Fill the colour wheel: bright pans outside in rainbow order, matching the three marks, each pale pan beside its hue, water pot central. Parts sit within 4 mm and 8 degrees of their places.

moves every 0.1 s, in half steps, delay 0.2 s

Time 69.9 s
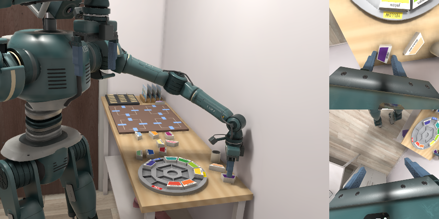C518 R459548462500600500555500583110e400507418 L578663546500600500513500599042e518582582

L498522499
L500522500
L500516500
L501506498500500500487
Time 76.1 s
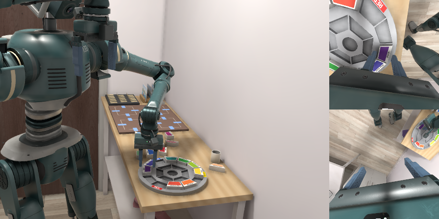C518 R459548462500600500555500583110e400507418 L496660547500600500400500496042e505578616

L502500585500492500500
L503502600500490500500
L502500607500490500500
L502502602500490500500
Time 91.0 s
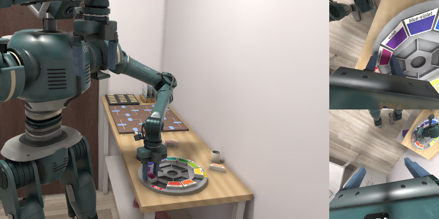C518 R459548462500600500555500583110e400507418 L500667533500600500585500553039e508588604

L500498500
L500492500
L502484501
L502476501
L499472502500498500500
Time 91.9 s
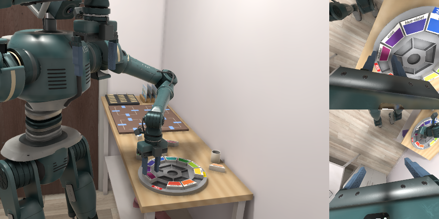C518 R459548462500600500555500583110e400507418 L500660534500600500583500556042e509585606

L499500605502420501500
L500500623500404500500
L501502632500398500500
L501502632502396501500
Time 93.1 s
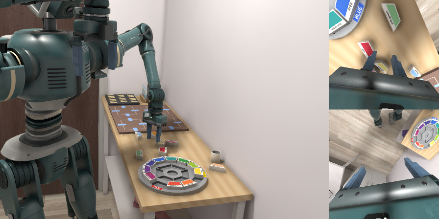C518 R459548462500600500555500583110e400507418 L500658609500600499414500552042e477539640

L499504614500412500500e475496507
L500510591500430500500e484510509
L501512561500452500500
L501512535500472500500
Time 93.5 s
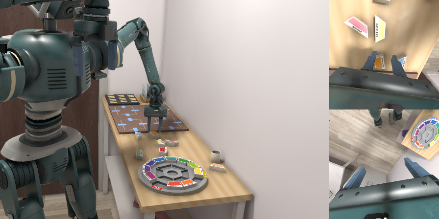C518 R459548462500600500555500583110e400507418 L500658637500600500402500480042e471535641

L500510517502486501500
L500512504
L500510500
L500508500
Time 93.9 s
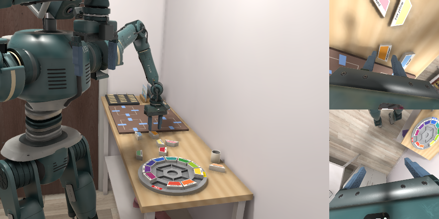C518 R459548462500600500555500583110e400507418 L500661646500600500410500456042e470537642

L500504500
hold
hold
L500510500
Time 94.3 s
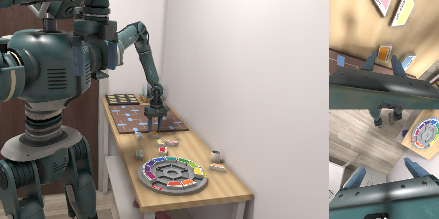C518 R459548462500600500555500583110e400507418 L500663646500600500410500456042e471538642

L500520500500502500500
L500524500
L500522500
L500514500
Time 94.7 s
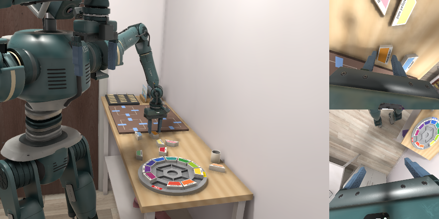C518 R459548462500600500555500583110e400507418 L500665646500600500410500457042e473540642

L500506500500500500487
L500504500
hold
L500502500
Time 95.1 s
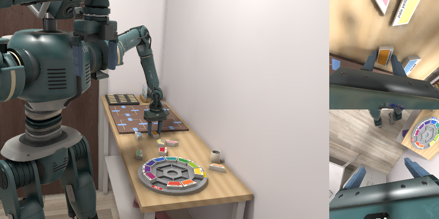C518 R459548462500600500555500583110e400507418 L500668646500600500410500457042e475543642

hold
hold
hold
L500500500500500500495
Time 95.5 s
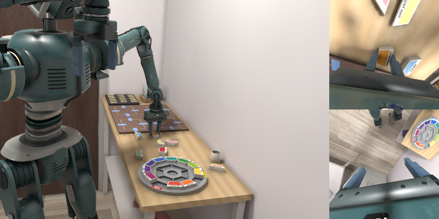C518 R459548462500600500555500583110e400507418 L500668646500600500410500457033e475543642

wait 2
L500492500
L500480500
L500470500
L501462498
L504460489500494500500
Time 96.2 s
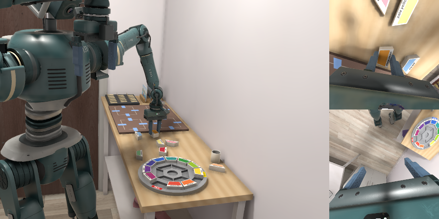C518 R459548462500600500555500583110e400507418 L500666646500600500410500457033e474541642

L510462474500484500500
L519468452500472500500
L528476431500460500500
L535488413499450502500
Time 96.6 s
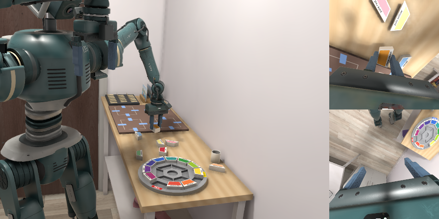C518 R459548462500600500555500583110e400507418 L501657642500600500414500449033e471535641

L540496400499442502500
L544500391500438500500
L546500387500434500500
L546500385500432500500
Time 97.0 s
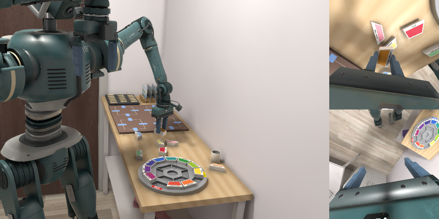C518 R459548462500600500555500583110e400507418 L510655622499600500439500421033e477533638

L549500384500432500500
L548500386500432500500
L548500386500432500500
L548500386500432500500
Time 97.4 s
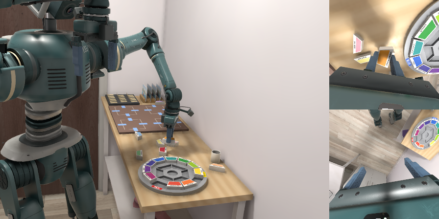C518 R459548462500600500555500583110e400507418 L520655597500600500484500401033e485545637

L548500386500434500500
L549498384500434500500
L546498385500432500500
L546500385501432498500
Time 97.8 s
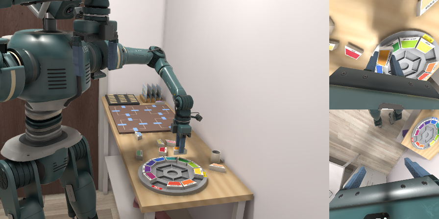C518 R459548462500600500555500583110e400507418 L530655572499600500534500406033e494565631

L548500386501434498500e547570409
L543504399500442500500e540554411
L534508417500452500500e530540421
L521510442500466500500
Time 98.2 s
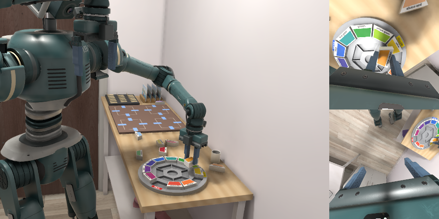C518 R459548462500600500555500583110e400507418 L541655547500600500575500434033e505583614

L515510463498478499500
L507512481498488499500
L502512494
L500510500
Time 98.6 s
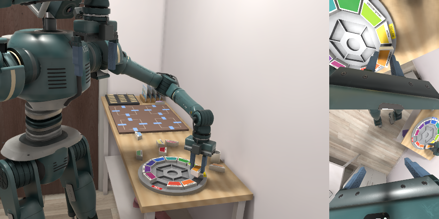C518 R459548462500600500555500583110e400507418 L545657535500600500588500453033e509590601

L500508500
hold
hold
hold
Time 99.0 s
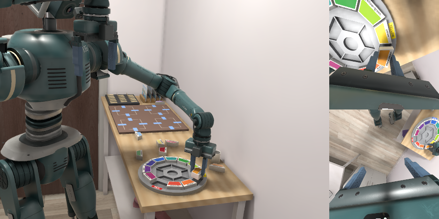C518 R459548462500600500555500583110e400507418 L545659535500600500589500454033e509591600

L499508502
L498514499
L498520499
L500522500
L500522500
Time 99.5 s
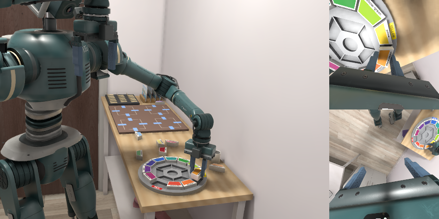C518 R459548462500600500555500583110e400507418 L545661535500600500588500453033e509591599

L500518500
L500514500
L500510500
hold
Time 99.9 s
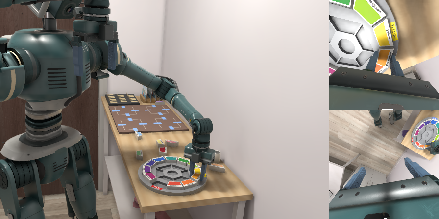C518 R459548462500600500555500583110e400507418 L545666535500600500588500453033e508593598

hold
L500502500500502500510
L500502500500502500509
L500500500
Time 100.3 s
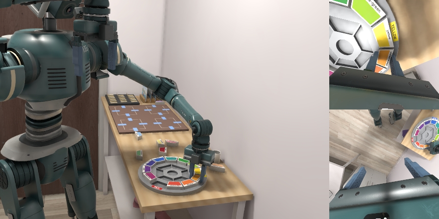C518 R459548462500600500555500583110e400507418 L545667535500600500588500453033e508594598

hold
L500498500
L500492500
L500484500
L500476500
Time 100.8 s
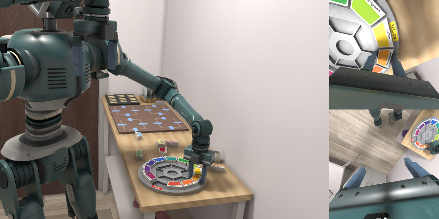C518 R459548462500600500555500583110e400507418 L545667535500600500588500453042e508594598

L499470502500498500500
L493468512500496500500
L486474529502494501500
L474486550502490501500
